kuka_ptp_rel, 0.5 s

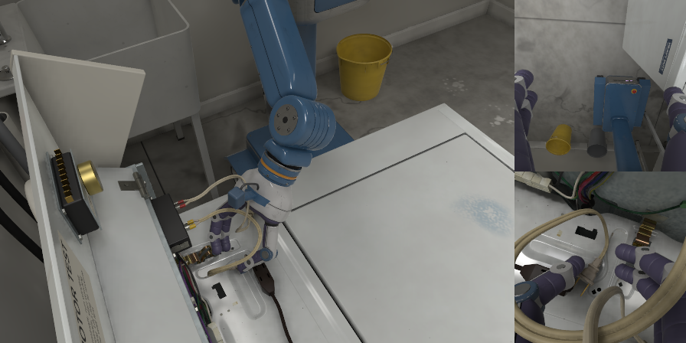R joints 121 18 52 128 58 -15, 695 -536 32, 12 -61 -79, -93 -35 13, 30, tips 0 -25 146, 12 23 146, -12 23 147. L joints 133 0 38 0 -94 90, 666 225 199, 1 0 -100, 0 -100 0, 126, tips 0 75 145, 12 -74 147, -12 -74 147. Torso joints 641. Camera 1080 -624 628, -64 24 -73, 43 90 -9

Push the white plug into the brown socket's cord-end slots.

R: PTP_REL {A1 -2.23, A2 0.38, A3 -4.92, A4 4.56, A5 3.16, A6 -1.99}
R: GRIP(30.5)
L: PTP_REL {A1 -0.05, A2 0.01, A3 -0.09, A4 0.00, A5 -0.04, A6 0.00}
